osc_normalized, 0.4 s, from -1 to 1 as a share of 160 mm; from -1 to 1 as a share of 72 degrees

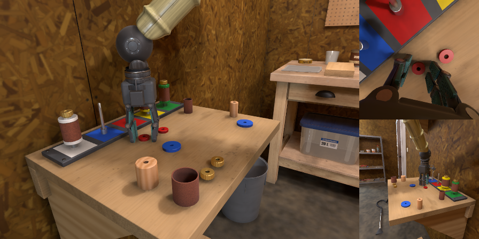R 846 -337 899, 1 0 -100, -98 -18 -1, 45. Base. Camera 631 208 1165, 19 -91 -37, -98 -19 -4

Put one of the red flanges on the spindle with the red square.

[0.001, 0.003, -0.002, 0.000, 0.000, 0.000, 0.62, 0.000, 0.000, 0.000]
